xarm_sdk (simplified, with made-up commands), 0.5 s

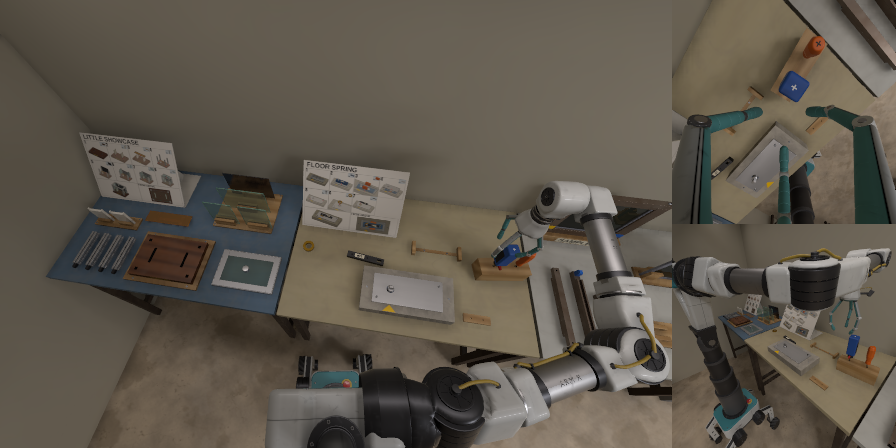R 462 -572 261, -1 2 -100, -100 -1 1, 75, tips 0 -44 199, 38 22 200, -38 22 199. Base. Camera 48 -13 1159, 50 0 -87, -1 -100 -1
arm.set_servo_cartesian([462.4, -572.3, 260.9, 179.4, 0.9, -89.6])
arm.set_gripper_position(364)
arm.move_thumb(0.0, -43.8, 199.3)
arm.move_index(38.3, 22.3, 199.6)
arm.move_middle(-37.6, 21.8, 199.3)
base.move(0.0, 0.0, 0.0)

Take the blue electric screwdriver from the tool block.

arm.set_servo_cartesian([472.9, -627.6, 282.0, 179.9, -0.2, -91.0])
arm.move_thumb(0.0, -44.0, 199.3)
arm.move_index(38.7, 22.6, 199.3)
arm.move_middle(-37.8, 22.1, 199.2)
base.move(0.0, 0.1, 0.0)
